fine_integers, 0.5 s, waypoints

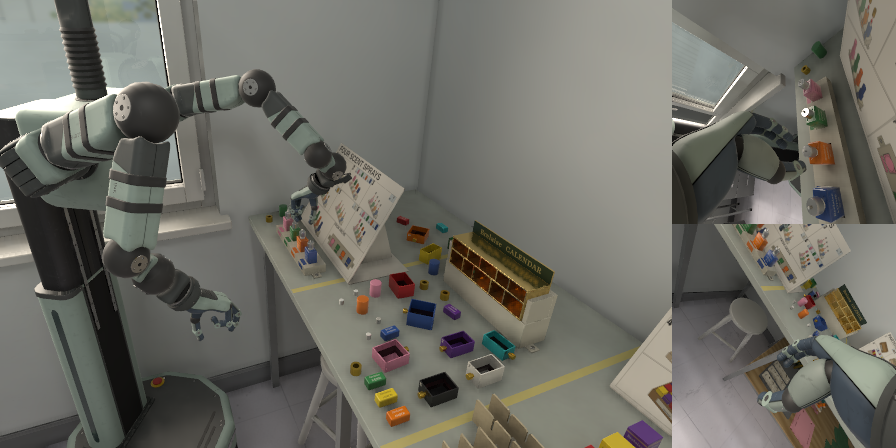R 384 -240 100, 0 -1 -100, 74 68 -1, 48, tips 13 9 105, 20 69 105, 6 70 105, -8 33 55. L 471 228 128, -1 -10 -100, 92 -40 3, 29, tips 13 -18 105, 20 -60 106, 5 -60 105, -8 -34 55. Base. Camera 710 -904 708, -11 88 -46, 99 14 2
38352,-23952,10014,-12651,-28745,103,4791,1288,881,10457,2038,6897,10541,580,6968,10550,-836,3349,5510,47132,22766,12832,25601,16815,-931,2888,1313,-1842,10478,1979,-6023,10551,498,-5956,10541,-817,-3369,5540,0,0,0

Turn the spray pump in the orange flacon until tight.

38356,-23957,10010,-12653,-28750,102,4836,1303,890,10459,2030,6841,10541,576,6983,10550,-836,3359,5485,46481,22898,11933,25017,19104,20,2951,1280,-1763,10444,2024,-6052,10525,485,-5953,10528,-815,-3376,5500,12,-3,0
